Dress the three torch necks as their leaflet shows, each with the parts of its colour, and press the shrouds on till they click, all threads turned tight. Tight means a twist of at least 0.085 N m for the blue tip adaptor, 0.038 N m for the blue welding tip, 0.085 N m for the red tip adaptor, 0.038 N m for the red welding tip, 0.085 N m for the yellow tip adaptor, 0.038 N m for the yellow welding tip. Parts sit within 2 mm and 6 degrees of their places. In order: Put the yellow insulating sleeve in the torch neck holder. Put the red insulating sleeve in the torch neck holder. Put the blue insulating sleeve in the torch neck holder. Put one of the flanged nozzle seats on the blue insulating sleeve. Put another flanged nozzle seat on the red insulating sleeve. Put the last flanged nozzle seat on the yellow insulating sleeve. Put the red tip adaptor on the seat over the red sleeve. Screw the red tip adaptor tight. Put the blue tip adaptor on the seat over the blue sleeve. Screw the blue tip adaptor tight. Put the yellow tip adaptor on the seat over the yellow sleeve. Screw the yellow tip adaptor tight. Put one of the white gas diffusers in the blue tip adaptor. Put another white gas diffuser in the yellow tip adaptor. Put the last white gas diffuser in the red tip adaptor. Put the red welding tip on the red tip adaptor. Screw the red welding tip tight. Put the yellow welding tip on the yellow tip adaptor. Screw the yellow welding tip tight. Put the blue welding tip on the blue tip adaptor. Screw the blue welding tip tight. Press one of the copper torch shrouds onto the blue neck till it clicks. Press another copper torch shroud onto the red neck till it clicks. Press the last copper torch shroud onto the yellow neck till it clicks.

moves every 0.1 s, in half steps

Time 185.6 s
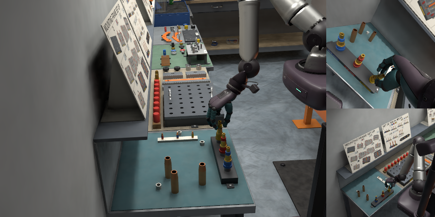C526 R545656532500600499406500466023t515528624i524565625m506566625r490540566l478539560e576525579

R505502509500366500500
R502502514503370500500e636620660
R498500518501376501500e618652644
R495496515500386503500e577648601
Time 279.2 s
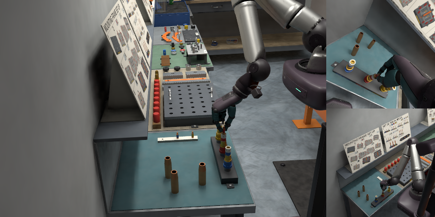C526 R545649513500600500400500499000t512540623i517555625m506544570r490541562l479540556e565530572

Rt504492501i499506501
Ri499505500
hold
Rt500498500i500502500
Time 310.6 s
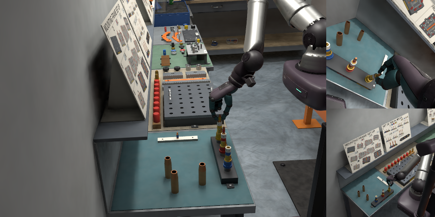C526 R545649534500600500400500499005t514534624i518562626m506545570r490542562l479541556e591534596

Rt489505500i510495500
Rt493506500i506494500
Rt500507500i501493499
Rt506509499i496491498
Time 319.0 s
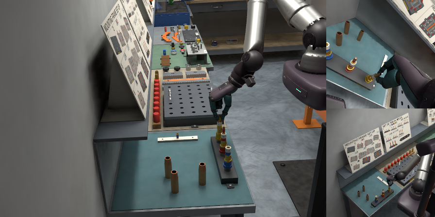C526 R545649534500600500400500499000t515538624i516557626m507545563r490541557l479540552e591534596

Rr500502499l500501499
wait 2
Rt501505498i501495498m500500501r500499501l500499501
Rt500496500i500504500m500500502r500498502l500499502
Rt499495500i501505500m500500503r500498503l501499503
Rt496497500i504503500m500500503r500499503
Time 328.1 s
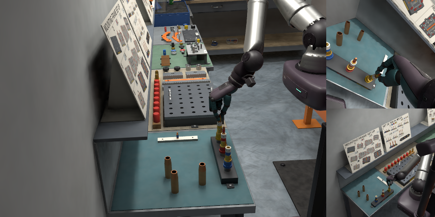C526 R545649534500600500400500499000t508542624i524554626m507545570r490541563l479540557e591534596

Rt508504500i496493498
Ri497494498
Rt508504498
Rt508505498i497493497
Rt509506497
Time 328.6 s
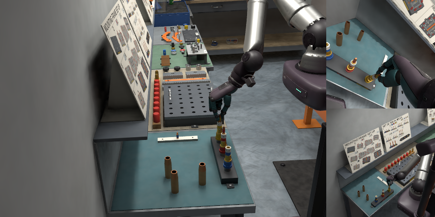C526 R545649534500600500400500499000t509541623i520555627m507545570r490541563l479540557e591534596

Ri497491497
Rt509507498
hold
Rt508507498
Rt505503498i500494497
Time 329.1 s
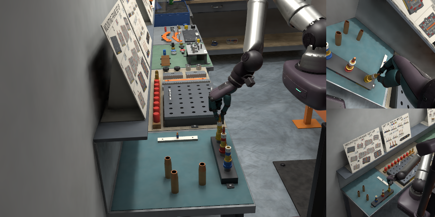C526 R544649535500600500400500499000t512541623i517555626m507545570r490541563l479540557e591534596

Rt505496500i499501499
Rt505492501i499506500
hold
Rt502496500
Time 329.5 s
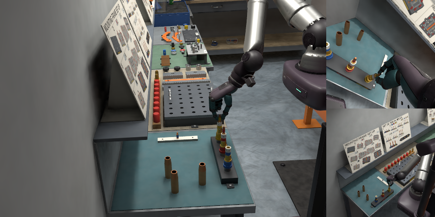C526 R545649535500600500400500499001t516536624i516559626m507545570r490541563l479540557e591534596

Rt499498500
Rt498499500i501501500
Rt501500500i500500499
Rt500500501m500500502r500500501
Rm500499504r500500502l500500502
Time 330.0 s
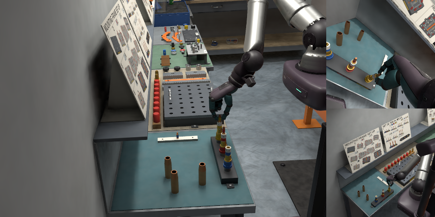C526 R545649534500600500400500499005t516533624i516561625m507545571r490541563l479540557e591534596

Rt499500500
Rt499500500r500500502
R503502500l500499501
R501504499500500503500r500499501
hold
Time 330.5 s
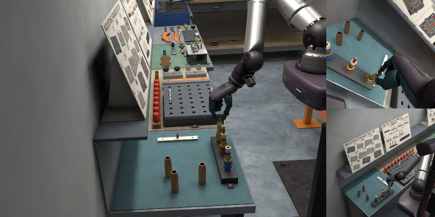C526 R545649534500600500400500499005t515533624i516561625m507544574r490541566l479539559e591534596

hold
R501500501500500500500
hold
hold
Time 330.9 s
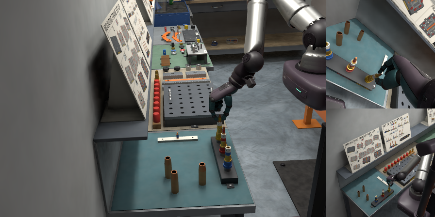C526 R545649534499600500400499499005t515533625i516561625m507544574r490540566l479539559e591535597

hold
R501498499t500505500i500496500
hold
Rt500505500i500495500
Rt500505500i501495500
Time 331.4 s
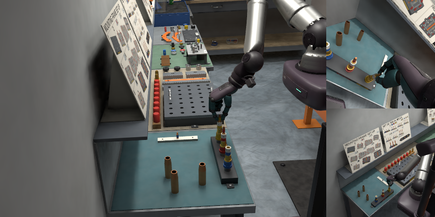C526 R545649534500600500400500499000t515536625i516558626m507544574r490540566l479539559e591535597

Rt500505498i501495498
Rt502515494i503486494m500500498r500501498l500501498
Rt503524489i504478489m500500497r500500497l501500497
Rt503525488i504475488
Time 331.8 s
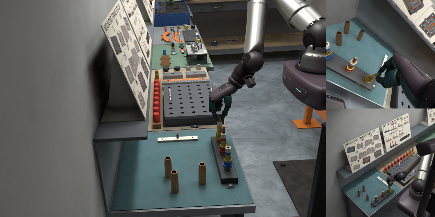C526 R545649535500600500400500499000t515538624i517556625m507544573r490540565l479539558e591535597

Rt503527487i504474486m500500497r500500497l501501497
Rm500500497r500500497l501500497
Rt504526488i504474486m500500497
Rm500500497r500500497l500500498
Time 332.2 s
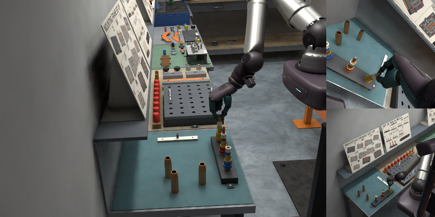C526 R545649535499600500400499499000t515539624i517555625m507544569r491540561l480539554e591535597

hold
R503498497i505474487m500500497r499501497l500501498
hold
Rt505527487m500500497
Rr500501499l500501499
hold
Rt506526488m500501499
Rr500501499l500501499
hold
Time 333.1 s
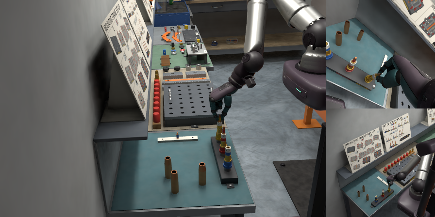C526 R545649535499600500400499499000t515539624i516555625m507545563r490542556l478542551e591535597

hold
R503498497500512500500
R503498497500524500500
R503498497500536500500
R503498497500542500500e459526492
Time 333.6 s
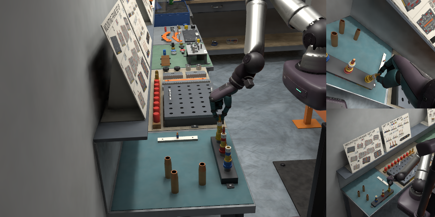C526 R545649535499600500400499509000t514539624i516555625m507545563r490542556l478542551e588536596

R504498499500546500500
R503498497500546500500
R503498497500538500500
R503498497500528500500
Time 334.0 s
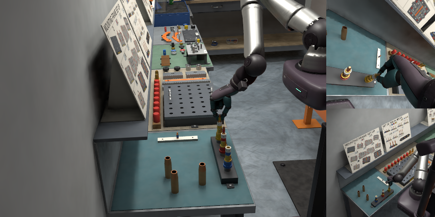C526 R545649535500600500406500534000t513540623i516555625m507545563r490542556l478542551e581541595

R503498497500522500500t508526487i505475487r499501500e478518491
R503498497500522500500
R503498497500528500500
R503496497500534500500
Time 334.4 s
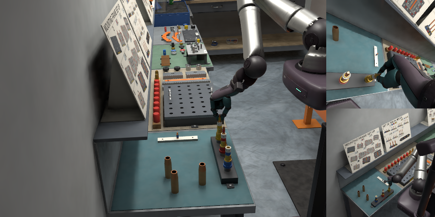C526 R545649535500600500411500546000t513540623i517555625m507545563r490543556l478542551e578544594

R503496497500536500500e468524484
R500496494500532500500
R500496494500522500500
hold
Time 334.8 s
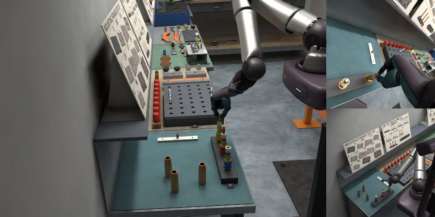C526 R545649535500600500421500561000t514541623i516554624m507545563r489543556l478542551e573547592

Rt509524489
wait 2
Rt508525489
Rt504513495i502488495
Rt499500500i500501500
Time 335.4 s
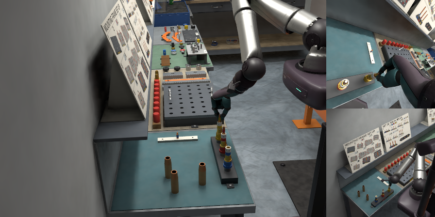C526 R546649535500600500423500563000t515542623i516554624m507545563r489543556l478542551e572547591

R497482494500496500500t500498500i500502500
R497458494500488500500t501496500i500503500
R491434505500472500500t502491500i500507500m500500502r500499502l500499501e575426517
R480422522500452500500t502490500i499508500m500499506r500498504l501497503e627402531
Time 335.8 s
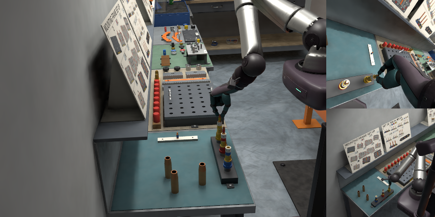C526 R545646534500600500420500560000t514537624i516557625m507545563r489543556l478542551e577541592

R461442546500434500500i499506501m500499504r500499503l500499504e655414543
R440480565499422501500t500496501m499499507r500499506l500499503e646446543
R422520575499422501500l500499506e601488539
R413550572499430501500m499500505r500499505e546518531
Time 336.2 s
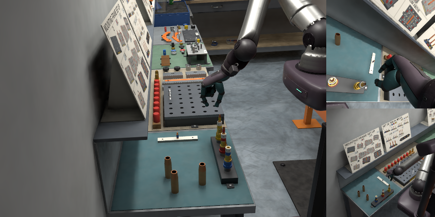C526 R538638541501600500404501528011t515528624i515565626m506544570r490541562l478540555e599531598

R408568557499448501500m500500502r500500502e492546524
R407580536500468503500m500500502r500500502e451570519
R408586519e430586514
R409590506e421596507
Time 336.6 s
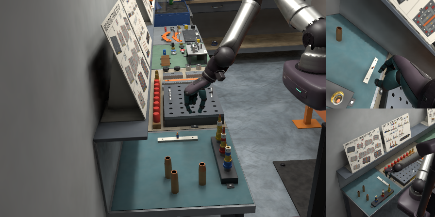C526 R521651551500600500400500499011t515528625i515564626m506543574r490540566l478539559e594540601

R418584501e425592500
R428576497e434582494
R445562497e449568493
R463552499e466556496
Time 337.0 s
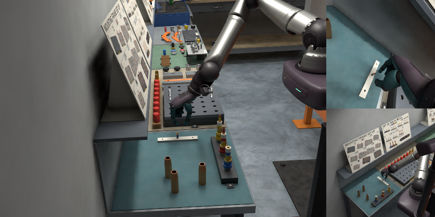C526 R507664551500600500400500499011t515528625i515564626m506544574r490540566l478539559e582553601

R480536500e482540498
R493520498e493524501
Re499510501
R501500499
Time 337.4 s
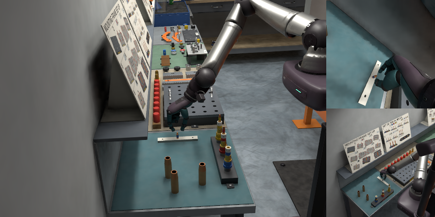C526 R505669551500600500400500499011t515528625i515564626m506544574r490540566l478539559e580558600

hold
hold
R501516499
R501532499
R501542499e494544506
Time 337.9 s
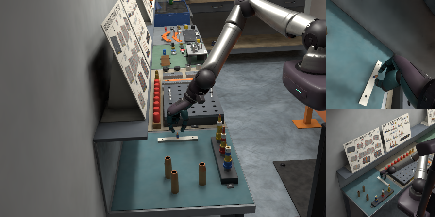C526 R505671551500600500400500499011t515528625i515564626m506544574r490540566l478539559e580560601

R500536500e497542506
R503524500
hold
R503502500
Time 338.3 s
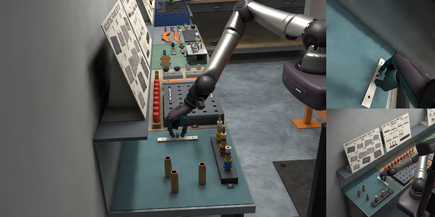C526 R505676551500600500400500499011t515528625i515564626m506544574r490540566l478539559e580566601

hold
hold
Rt500506500i500494500
hold
Ri501494500
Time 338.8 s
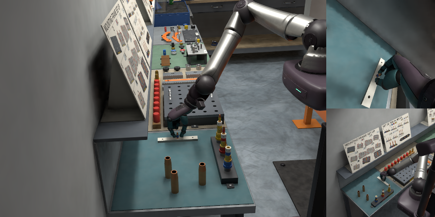C526 R505676551499600500400499499004t515533625i516560626m506544574r490540566l478539559e580566601

Rt500505500i501494500
Rt500505500i501494500
Rt500505500i501493500
Rt500502499i500495498
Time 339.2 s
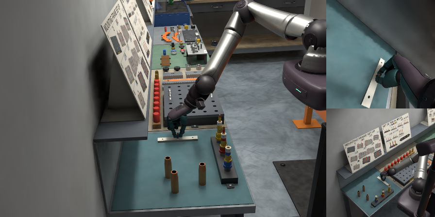C526 R505676551499600500400499499000t515536625i516557627m506544574r490540566l478539559e580566601

Rt500506497i501491496m500500498r500500498l501501499
Rt501509497i502490496m500500497r500500497l501501497
Rt501510497i502491496m500500497
R507488493m500500497r500500497
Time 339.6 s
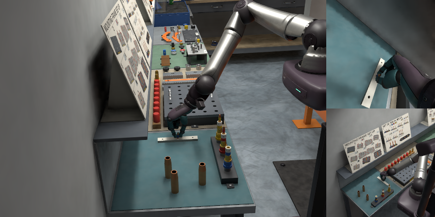C526 R505676551499600500400499499000t515536624i517556626m506544571r490540563l479540557e580566602

R513466482m500500497r500500497l501501498
R528448460m500500497l501501498
R547440430m500500497r500500497l500501498e499464493
R562442408e493476490
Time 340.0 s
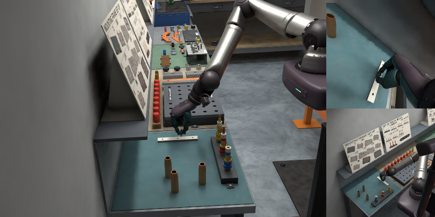C526 R508670546499600500400499499000t515536624i517556626m506544568r490541560l479541555e580561601

R569444398m500500497r500501497l500500498e485484484
R572446396e478484482
R573446394m500500497r500501498l500501498e468486475
R573448394e458490468
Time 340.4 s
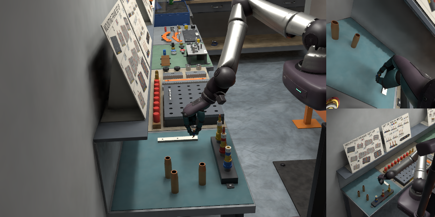C526 R519660529499600500400499499000t515536624i517556626m506544565r490541558l478541553e577559598

R572448393e450494459
R572448393m500501499r500501499l500500499e442496451
R573448394500500497500e436496439
R573448394e431496430
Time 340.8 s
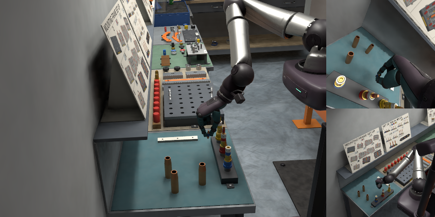C526 R532651509500600500400500499000t515536624i517556626m506545563r490542556l478542551e568558591

R573448397e428500416
R569454401e428504413
R563464412e434508411
R547486433
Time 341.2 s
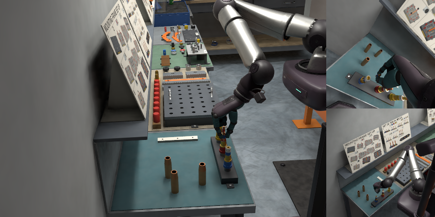C526 R543644492500600500400500499000t515536624i517556626m506545563r490542556l478541551e556558577

R529512461
R513524485
Rt502508498r500501499
R501508501
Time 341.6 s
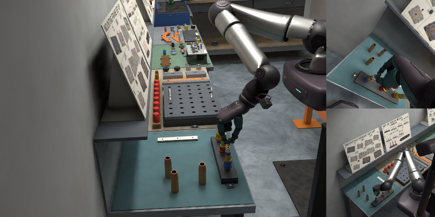C526 R545646489500600500400500499000t515536624i517555626m506545563r490543556l478541551e551561571

hold
hold
hold
R501500501499500499500
R498500504496500496500
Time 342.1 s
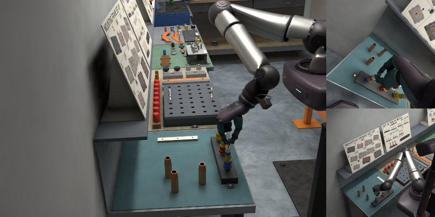C526 R545647489501600500400501499000t516536625i517555626m506545563r490543556l478541551e551561571

R497500506496500493500
hold
R500504503497500497500
R501508501
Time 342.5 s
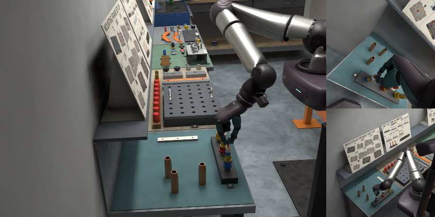C526 R545647489504600498400504499000t516536625i517555626m506545563r490543556l478541551e553561573

R503512500
hold
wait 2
Rt501509497i501491497
Rt500500499i500500499m500500502r500500501l500500501
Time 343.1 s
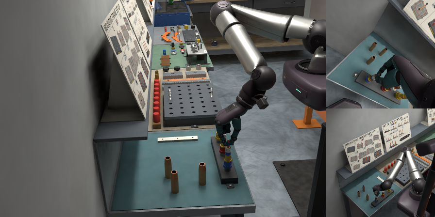C526 R545648489504600497400504499000t515536624i517555626m506545563r490543556l478541551e552562573

Rt500495500i501505500m500500503r500499502l500499502
Rt498496500i503504500r500499503
Rt494498500i506502500m500500502l501499502
Rt491503500i508498500m500500502r500500502l501500502
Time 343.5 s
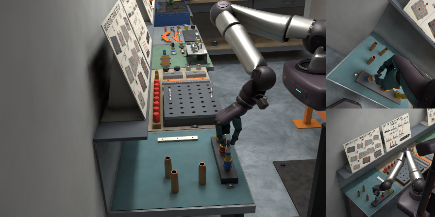C526 R545649489504600497400504499005t513533624i520560626m506545566r490542558l478540553e552562573

Rt491505500i508495500
Rt496506500i504494500m500500502r500500501
Rt502507500i498492499r500500501l500500501
Rt508509499i495490498
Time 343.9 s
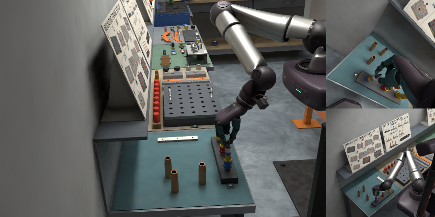C526 R545649489504600497400504499000t506539624i526553626m506545568r490542560l478541555e552562573

Rt509509499i495490497m500500501
Rt508505499i497494498r500500501l500500501
Ri497494497
Rt508505498i497494497
